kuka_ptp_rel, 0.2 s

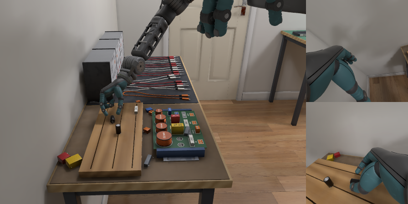R joints 15 63 -59 89 61 3 55, 492 -306 58, 19 68 -71, 96 -26 0, 16, tips 15 25 124, 15 69 125, 7 44 74, -10 40 66. L joints 49 60 -30 135 58 -100 53, 449 242 459, 0 0 -100, -100 0 0, 96, tips 15 12 123, 21 -106 124, 4 -106 125, -13 -107 122. Torso joints 483. Base. Camera 702 497 514, -38 -81 -45, -90 43 -1

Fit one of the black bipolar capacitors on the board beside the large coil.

R: PTP_REL {A1 -2.92, A2 -2.66, A3 3.74, A4 -1.71, A5 -0.31, A6 -0.72, A7 -1.77}
R: GRIP(16.7)
